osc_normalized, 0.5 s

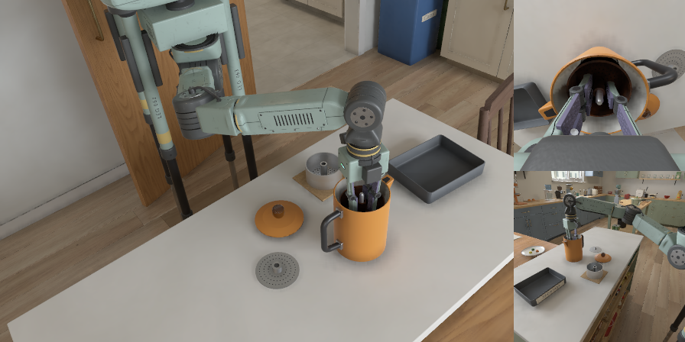R 822 128 127, 0 0 -100, -14 -99 0, 23. Base. Camera 1391 -292 854, -71 25 -66, 42 90 -12

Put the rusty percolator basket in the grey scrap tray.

[0.000, 0.000, 0.000, 0.000, 0.000, 0.000, 1.00, 0.000, 0.000, 0.000]
